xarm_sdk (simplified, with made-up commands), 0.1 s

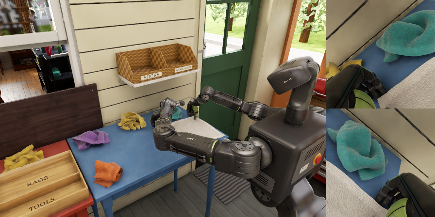R 665 -97 816, -1 0 -100, 100 1 -1, 29, tips 14 23 124, 21 68 125, 4 66 126, -13 66 122, -28 69 109. L 672 138 817, 0 0 -100, -100 0 0, 27, tips 15 -24 125, 21 -66 125, 4 -66 125, -12 -66 122, -28 -69 109. Base. Camera -293 742 1536, 75 -48 -46, -55 -84 -2
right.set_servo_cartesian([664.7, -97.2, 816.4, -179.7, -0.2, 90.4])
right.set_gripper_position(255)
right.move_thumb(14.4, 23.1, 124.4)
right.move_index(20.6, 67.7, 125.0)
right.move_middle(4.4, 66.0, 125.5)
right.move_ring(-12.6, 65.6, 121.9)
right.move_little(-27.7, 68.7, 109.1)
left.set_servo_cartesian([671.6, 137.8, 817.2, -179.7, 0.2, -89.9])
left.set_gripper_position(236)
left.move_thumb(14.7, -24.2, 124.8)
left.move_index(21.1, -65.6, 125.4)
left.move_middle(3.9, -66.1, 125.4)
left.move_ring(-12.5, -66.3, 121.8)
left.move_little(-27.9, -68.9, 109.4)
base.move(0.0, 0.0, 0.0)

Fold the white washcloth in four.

right.set_servo_cartesian([665.8, -98.1, 812.3, -179.8, -0.2, 90.4])
right.set_gripper_position(189)
right.move_thumb(15.0, 25.4, 124.4)
right.move_index(20.6, 63.8, 125.0)
right.move_middle(4.4, 60.6, 125.5)
right.move_ring(-12.6, 59.7, 121.9)
right.move_little(-27.7, 63.7, 109.1)
left.set_servo_cartesian([672.1, 138.1, 814.3, -179.7, 0.3, -89.9])
left.set_gripper_position(148)
left.move_thumb(14.7, -30.1, 124.8)
left.move_index(21.1, -60.7, 125.4)
left.move_middle(3.9, -61.2, 125.4)
left.move_ring(-12.5, -61.4, 121.7)
left.move_little(-27.9, -63.5, 109.4)
base.move(0.0, 0.1, 0.0)
